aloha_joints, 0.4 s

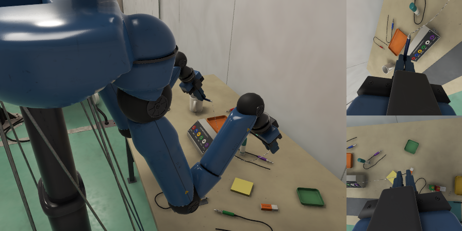R joints -5 11 131 -3 -109 3, 531 -189 279, 55 0 -83, -1 -100 0, 12. L joints 4 11 132 2 -109 -81, 527 241 277, 55 1 -84, -82 -20 -54, 8. Torso joints 771. Base. Camera -117 -717 850, 40 76 -50, 88 -47 0
[0.069, 0.184, 2.299, 0.029, -1.906, -1.414, 0.08, -0.083, 0.192, 2.293, -0.053, -1.899, 0.055, 0.13, 0.771, 0.000, 0.000, 0.000]

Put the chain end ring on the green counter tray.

[-0.116, 0.282, 2.084, -0.067, -1.916, -1.283, 0.00, -0.044, 0.314, 2.004, -0.031, -1.783, 0.049, 0.09, 0.771, 0.000, 0.000, 0.000]
